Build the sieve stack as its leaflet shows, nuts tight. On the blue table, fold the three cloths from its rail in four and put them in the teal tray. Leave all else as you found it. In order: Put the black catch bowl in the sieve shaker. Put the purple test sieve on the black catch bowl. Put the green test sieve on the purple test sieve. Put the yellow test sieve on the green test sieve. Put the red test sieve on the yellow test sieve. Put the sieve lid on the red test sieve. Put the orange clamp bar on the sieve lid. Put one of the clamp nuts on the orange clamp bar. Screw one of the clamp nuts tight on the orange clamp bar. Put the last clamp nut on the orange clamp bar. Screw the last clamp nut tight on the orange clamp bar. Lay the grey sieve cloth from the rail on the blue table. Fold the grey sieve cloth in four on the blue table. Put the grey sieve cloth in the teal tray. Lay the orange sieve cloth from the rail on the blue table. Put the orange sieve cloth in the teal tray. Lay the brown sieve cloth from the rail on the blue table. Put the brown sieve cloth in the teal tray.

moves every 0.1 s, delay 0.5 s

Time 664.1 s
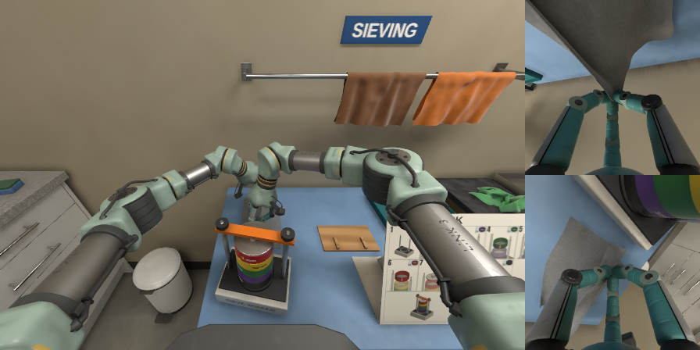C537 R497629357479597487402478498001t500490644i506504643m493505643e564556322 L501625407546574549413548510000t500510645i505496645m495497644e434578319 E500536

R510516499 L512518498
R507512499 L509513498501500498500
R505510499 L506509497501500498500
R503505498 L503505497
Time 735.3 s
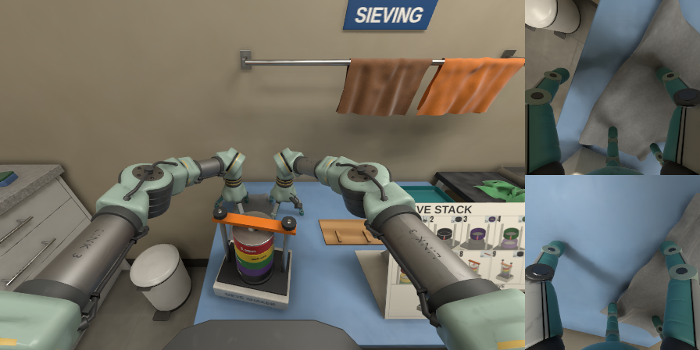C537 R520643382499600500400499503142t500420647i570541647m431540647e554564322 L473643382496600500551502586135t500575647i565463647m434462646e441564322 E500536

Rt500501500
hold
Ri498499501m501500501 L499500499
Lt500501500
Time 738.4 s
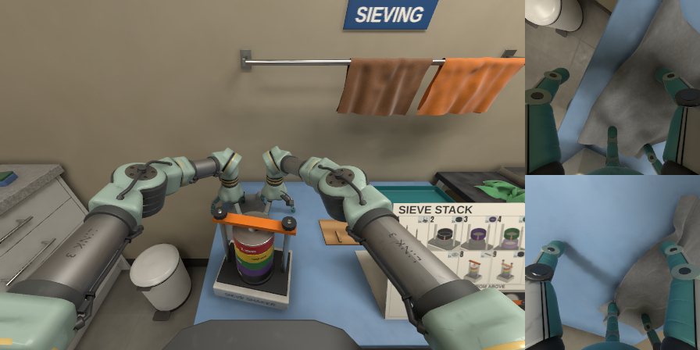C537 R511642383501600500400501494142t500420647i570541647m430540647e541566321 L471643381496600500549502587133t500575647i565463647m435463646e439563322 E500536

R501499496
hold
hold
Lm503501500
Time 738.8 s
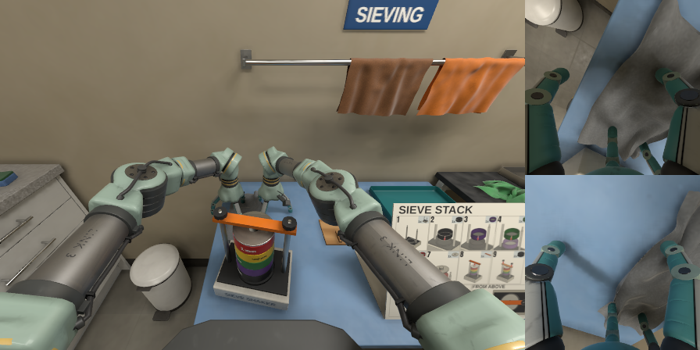C537 R509643383501600500400501494142t500420647i570541647m430540647e539567320 L471643381496600500548502587133t500574647i565463647m435463646e439563322 E500536

hold
Ri500499500
hold
hold
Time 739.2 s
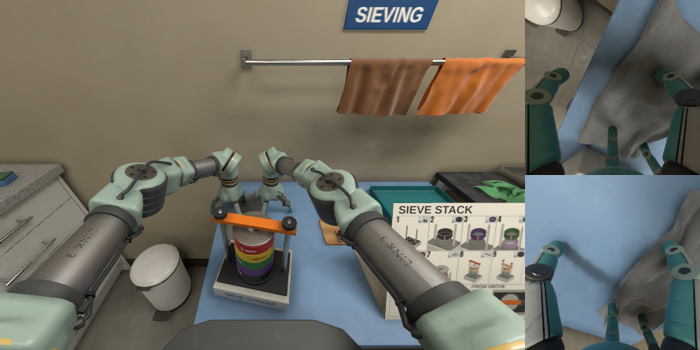C537 R509643383501600500400501494142t500420647i570541647m430540647e539567320 L471643381496600500548502587133t500574647i565463647m436463647e439563322 E500536

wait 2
Lt500501500
hold
R501499497
R501500497
R502501496
R505501495501501500500i499500500 Lm502502501
R508501495501502500500 Lt500499500
R510500495 Lm502501501
R510500496500502500500i499499501m501499500
R511500496500503500500
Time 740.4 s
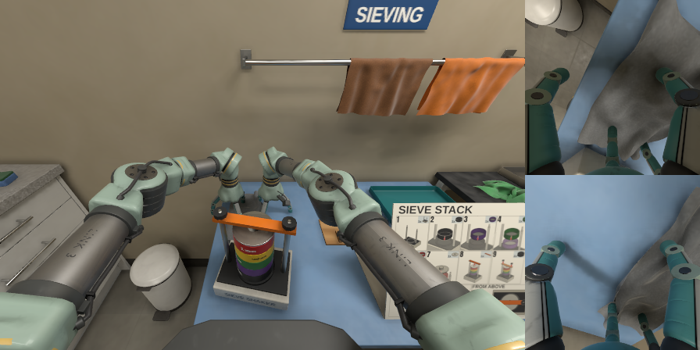C537 R509643383501600500400500494142t500420647i570540646m430540647e538567320 L471643381496600500548502587134t500575647i565463647m436463646e439563322 E500536

R510500496i498498501
R511500496500503500500m501499501
R510500496
R510500496501502500500i498498501
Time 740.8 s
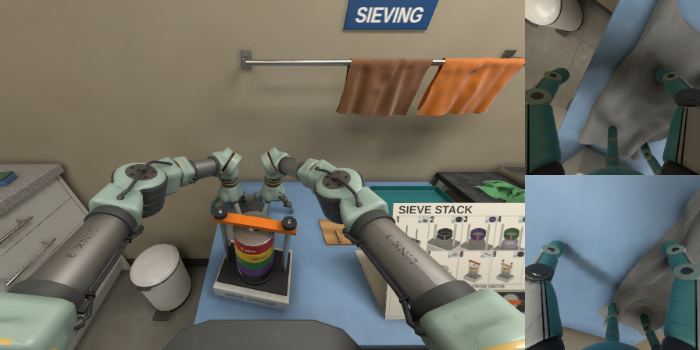C537 R511643382500600500400500496142t500420647i571541646m429541646e544566321 L471643381496600500548502587133t500574647i565463647m435463647e439563322 E500536

R510500496501502499500
R511500496500503499500t500499500
R510501497500503499500i498498501
R508501497m501499500
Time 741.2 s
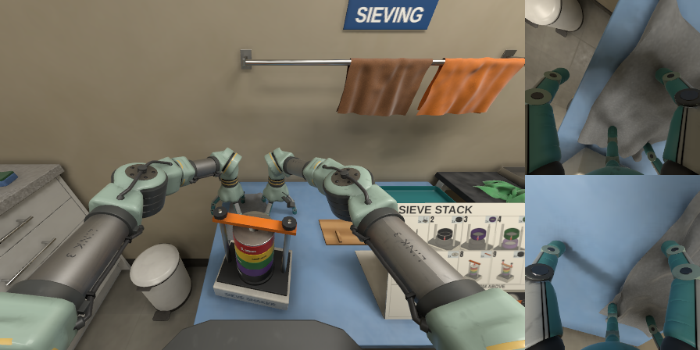C537 R514643382500600500400500499142t500420647i570541646m430541646e548565322 L471643381496600500548502587133t500574647i565463647m435463647e439563322 E500536

Ri498497501
Rt500501500i498497502
hold
hold
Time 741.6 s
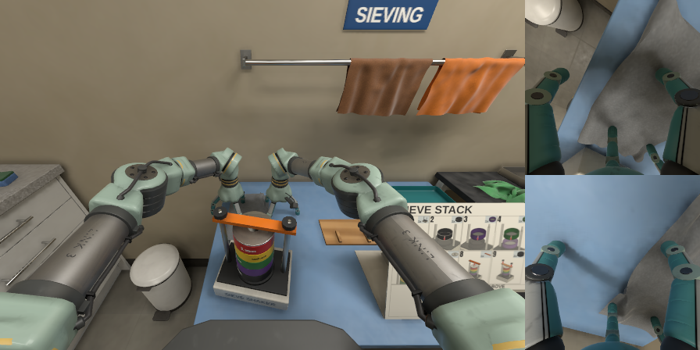C537 R517643381500600500400500502142t500419647i570541646m430540647e552564322 L471643381496600500548502587133t500574647i565463647m435463647e439563322 E500536

hold
R503501498 L502500498
R505501498i497496501 L504500498
R507501497m501500501 L507500498
R510501497 L509500498
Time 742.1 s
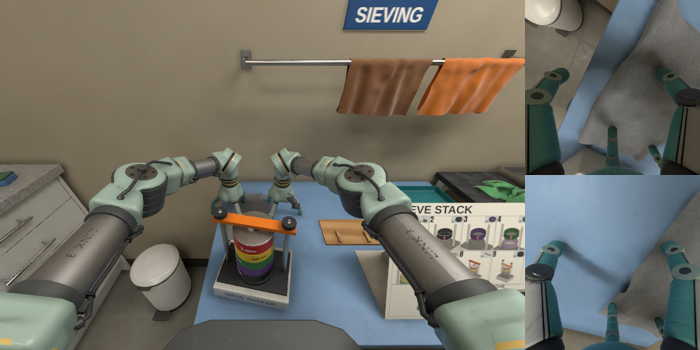C537 R518643381500600500400500503142t500420647i570541647m431540647e553564322 L471643381496600500548502587133t500574647i565463647m435463647e439563322 E500536

R513501497 L512500498
R515501498i498497501 L513500498m501502501
R514501498 L513501498
R513501498 L512501498m500502500
R510501498 L510501498
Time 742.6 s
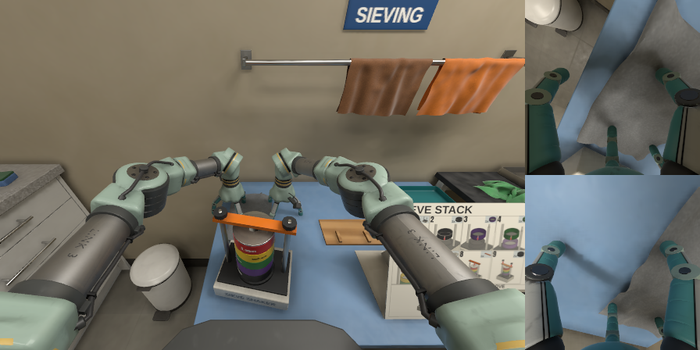C537 R520643381499600500400499503142t500420647i569540647m430541647e554563322 L472643381496600500548502587133t500574647i565463647m436462647e440563322 E500536

R508502498 L507501498
Rm501498500
hold
Rt500499500i498498501 Lt500501500
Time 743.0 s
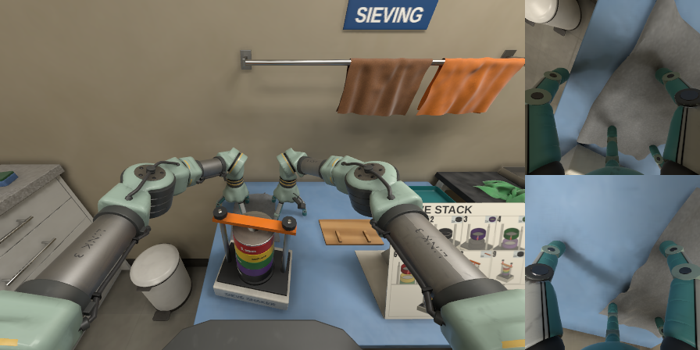C537 R524643381499600500400499503142t500420647i569540647m430541647e558563322 L476643381496600500549502587133t500574647i565463647m436462647e444564322 E500536

R502501498 Lm500502501
Rm500499500
hold
L501500498
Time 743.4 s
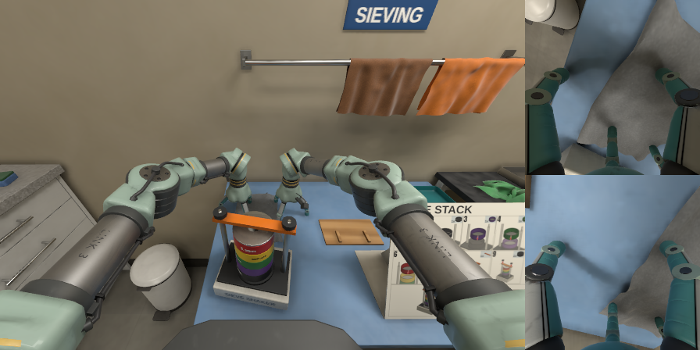C537 R526643381499600500400500503142t500419647i570540646m431540646e559562322 L478643381496600500549502587134t500575647i565463647m435462647e445564322 E500536

R502495498 L501495498
R501489498m500500501 L501489498
R501483498i499498501 L501483498
R500481497i501501500m500501500 L500480498m500499500
R500486497 L500485497500500500500
Ri501502499
R500497498 Lt500499500
hold
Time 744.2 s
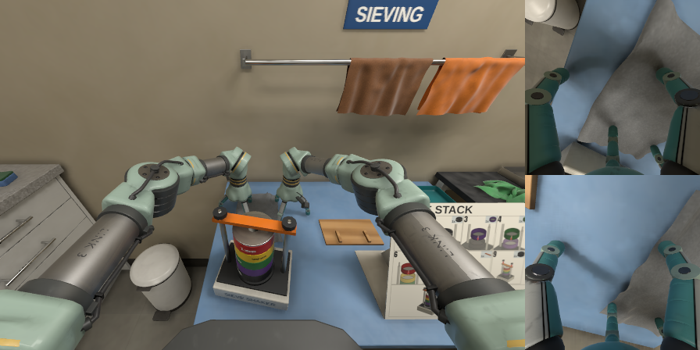C537 R526641381500600500400500503142t500419647i568538647m430540647e560560322 L478641381496600500548502587133t500575647i565463647m436464647e444562322 E500536

hold
hold
hold
L499498498
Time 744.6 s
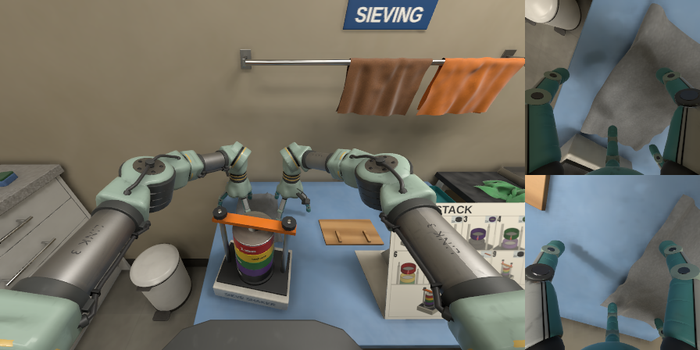C537 R526638381500600500400500503142t500419647i569540647m430540647e561558322 L478637381496600500548502587133t500575647i565463647m436463647e444560322 E500536

R501498497
hold
hold
R500498498
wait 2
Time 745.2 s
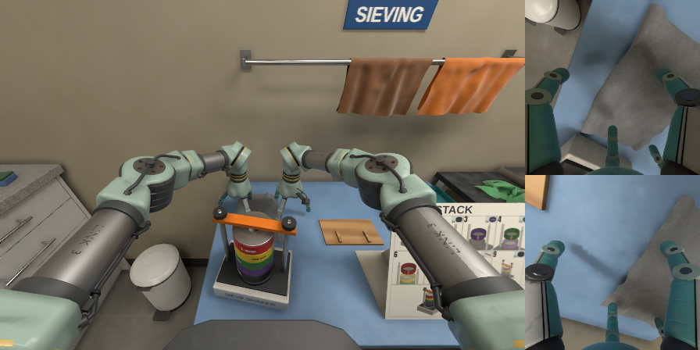C537 R526638381500600500400500503142t500419647i570540646m430540647e561558322 L478637381496600500549502587133t500574647i565463647m436463647e444560322 E500536

R499498498500497500500t500503501i496498501m503498501 Lt500498501i497502501m502501501
R499497498500494500500t500507502i491495503m509495503 L499498498t500494501i492505502m507504501
R498497498500491500500t500502501i497498501m503499501 L498497498t500499500i499501500m501500500
R497496498500488500500t500506501i492495502m508496502 L498496498500501499500t500496501i495503501m505502501
R495495498500484500500t500501498i500500498m500500498 L497496498t500500499i501500499m499499499
R494494497500481500500t500501498i500500498 L497495498t500499500i499501500m501501500
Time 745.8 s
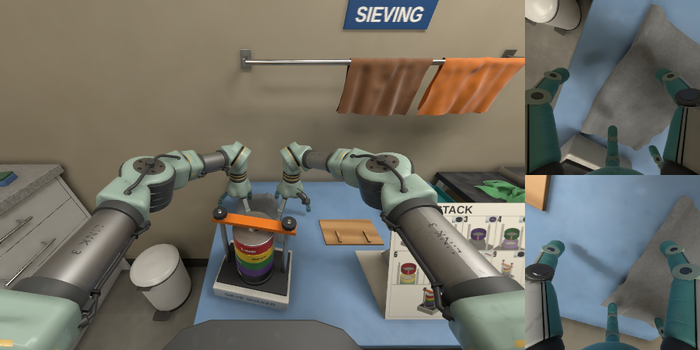C537 R526637381500600500400500502142t500420647i569540647m431540647e561558322 L478637381496600500548502587132t500574647i564463647m436463647e444560322 E500536

R493494497500479500500t500502499i500500498m499500498 L497495498500501499500t500495501i493504501m507504501
R494495497500479500500t500504500i498499499m502499499 L498495498t500496500i498501499m501501499
R494495497500479500500t500505500i496498500m503498500 L498496498i499500499m500500499
R494496498500479500500t500504500i496498500m504498500 L497496498500501499500t500498499i500500499m500500499
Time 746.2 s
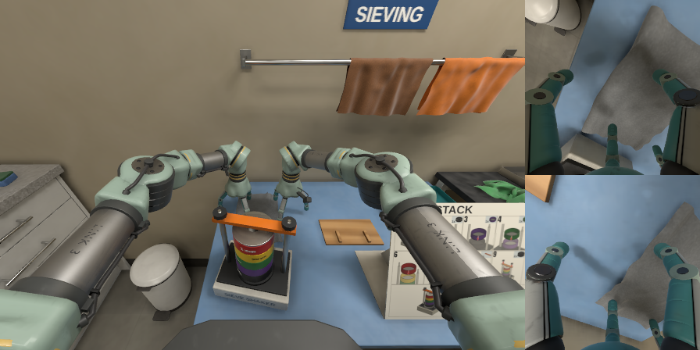C537 R525637381500600500401500489128t500426648i561535649m439536649e560557322 L478636381496600500549502587122t500569648i559466648m440465648e443559322 E500536

R494496497500478500500t500503500i496497500m504498500 L497496498t500498499i497501499m502501499
R494496498500478500500t500506500i496497500m504498500 Lt500497499m506503499
R494496497500479500500t500508500i496497500m504498500 L498497498500501499500t500497500i497502500m503502500
R494496498500479500500t500506500i495498500m504498500 L498497498t500496500i496503500m504502500
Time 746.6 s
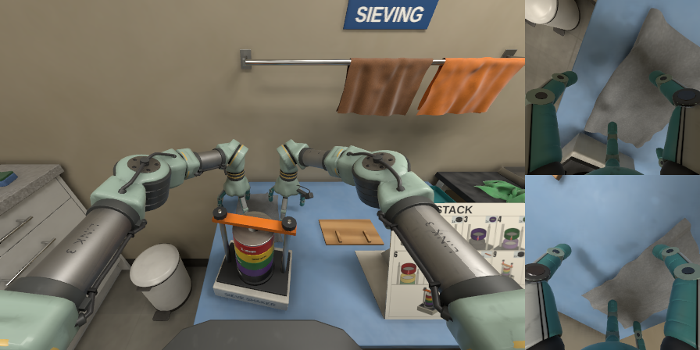C537 R523635380500600500407500464124t500430647i560535647m439535647e559557322 L477635381497600500550501587115t500566647i556468647m443467648e442559322 E500536

R495496497500479500500t500506500i495498500m504498500 L497497499i496503500m504503500
R495497498500479500500i495498500m507496500 L498497498500500499500t500494500i496502500
R495497498500479500500t500506500i496497500m504497500 L498498498t500492500i496502500m504502500
R494498498500478500500t500507500i496497500m504497500 L498498498500501499500t500494500i496502500m504502500
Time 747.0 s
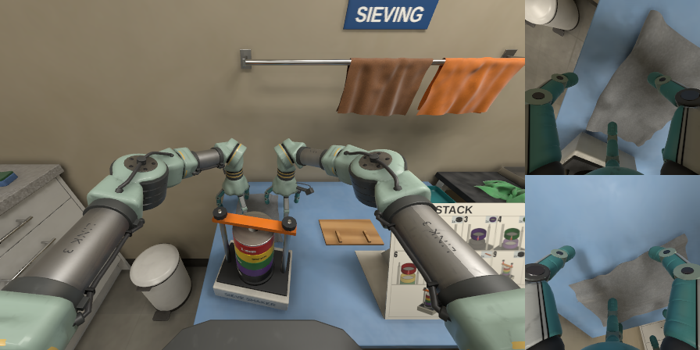C537 R521634380500600500419500441112t500436647i555531647m444533647e557556322 L476635381498600500551501586108t500562646i553469647m447469647e441558322 E500536

R494498497500478500500t500506500i496497500m504497500 Lt500494500i496502500m504502500
R495499497501478500500t500503500i495498500 Li496502500m504502500
R495499497501479500500t500504500i495498500m504498500 L499499498t500495500i496502500m504502500
R495499498501479500500i495498500m504498500 Lt500496500i496503500m504503500
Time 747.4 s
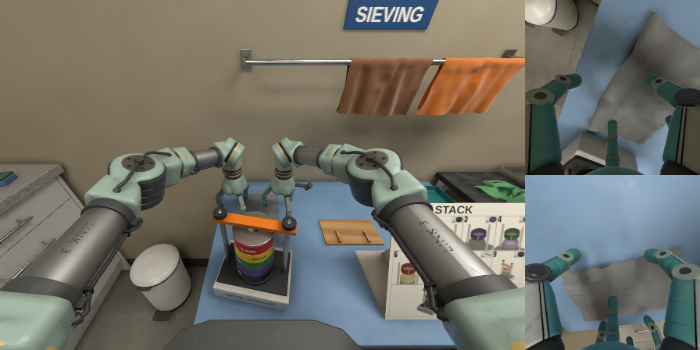C537 R519634380500600500436500423099t500443647i550529647m450529647e555556322 L475634381499600500551500586096t500556647i549472647m451472647e439558322 E500536

R495499498500479500500t500504500i496497500m504498500 L498499498t500496500i496503500m504503500
R495499498500478500500t500504500i496497500m504498500 Lt500495500i496503500m504503500
R495500497500478500500t500505500i496497500m504498500 L498499498501501500500t500495500i496502500m504502500
R495500497500478500500t500505500i496497500m507496500 L499500498t500495500i495502500m505502500
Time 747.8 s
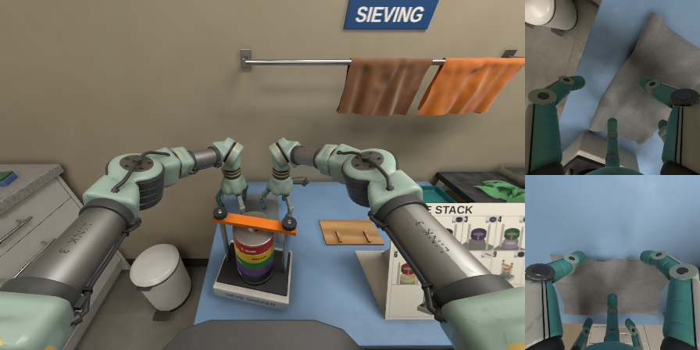C537 R517634380500600500459500409088t500449647i544526646m454527647e554556322 L475634381500600500552500585085t500549647i544474647m455474647e439558322 E500536

R495500497500479500500t500505500i496498500m504497500 L499500498t500496500i495502500m504502500
R495500498500479500500t500505500i496498500m504497500 L499500498t500495500i496502500m504502500
R495501498500479500500t500505500i496498500m504497500 L499500498t500496500i496503500m504503500
R495501498500479500500t500505500i496498500m505498500 L499500498t500495500i496503500m504503500
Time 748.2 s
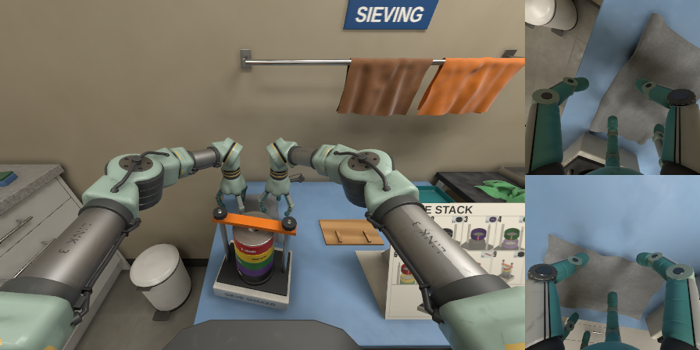C537 R515634380500600500484500401077t500455647i540523647m458524647e552556322 L474634381500600500552500585074t500543647i540478647m460477647e439558322 E500536

R496501497500478500500t500505500i496498500m505498500 L499501498t500496500i496503500m504503500
R496501497500479500500t500506500i496498500m505498500 L499501498500501500500t500495500i495502500m505502500
R496501497500481500500i496497500m505497500 Lt500497500i495502500m505502500
R496501498500484500500t500503500i496497500m505497500 L500500498i497501499m503501499
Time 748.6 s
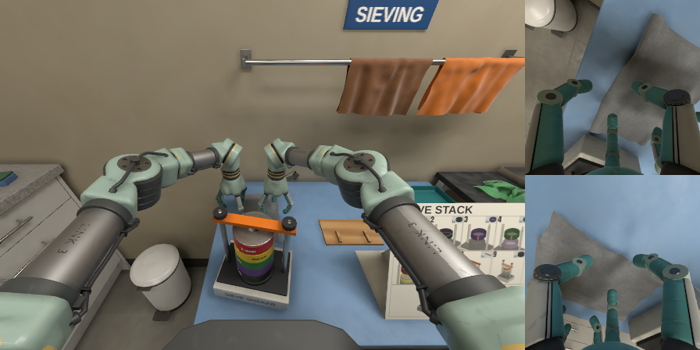C537 R512634380500600500510500400065t500461647i535520647m463521647e550557322 L474635381500600501553500585063t500538647i535480647m465480647e438558322 E500536

R497501498500487500500t500502499i498499499m502498499 L500500498t500493499i492505498m508505498
R499500498500491501500t500507498i493496498m507496498 Lt500498499i498502499m502502499
R500500497500495501500t500501500i498499500m501499500 Lt500494498i492505498m508505498
Rt500503499i495497499m505497499 L500499497t500503501i502499501m499499501
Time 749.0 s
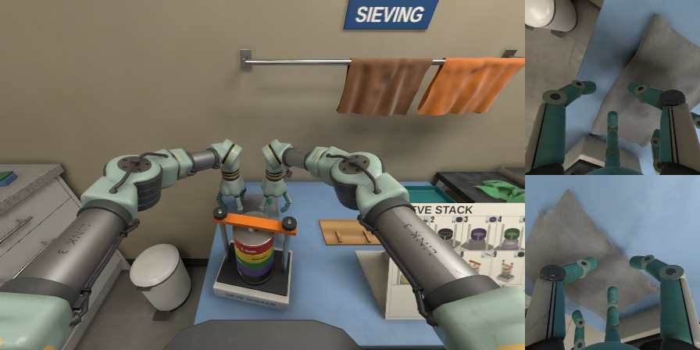C537 R511635380500600500535500406053t500468647i531518647m469518647e548558322 L474636381500600500553500585051t500532647i529483647m470483647e438559322 E500536

R501499497501499500500t500497501i501501501m499501501
hold
Lm498499501
hold
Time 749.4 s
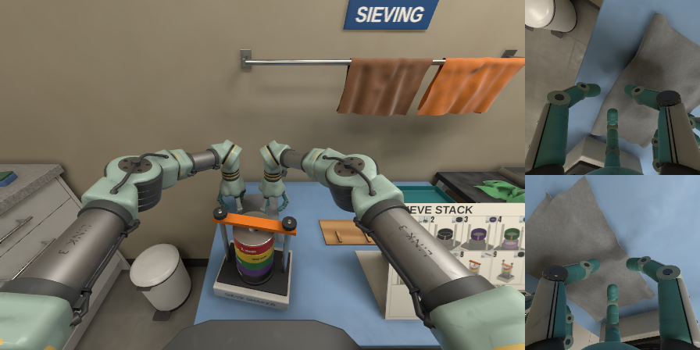C537 R510636380500600500546500411041t500472646i525515645m475515646e547559322 L474636381500600500554500584040t500528645i524486645m475486645e438559322 E500536

Rm499500500
hold
hold
hold
